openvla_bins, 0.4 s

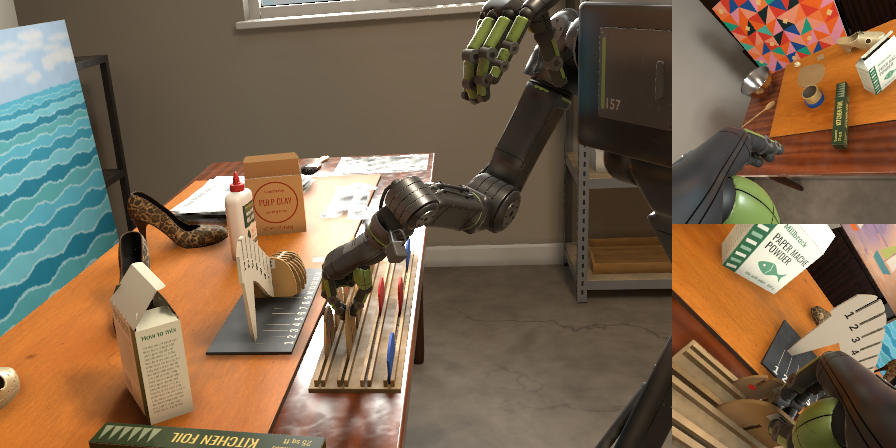R 20 141 1301, 5 86 51, -99 -2 13, 0, tips 15 39 124, 24 54 125, 6 54 125, -10 40 63, -21 39 57. L 204 -160 895, 8 95 31, 92 -19 34, 96, tips 15 12 123, 21 -106 124, 4 -106 125, -13 -107 122, -28 -104 102. Base. Camera 625, -8 -95 -31

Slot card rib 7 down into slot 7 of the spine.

118 74 117 125 97 118 0 128 128 128 128 127 128 128 127 128 128 128 126 128 128 126 128 128 128 128 128 128 255 128 128 128 128 128 128 128 128 128 128 128 128 128 128 128 128 128 128
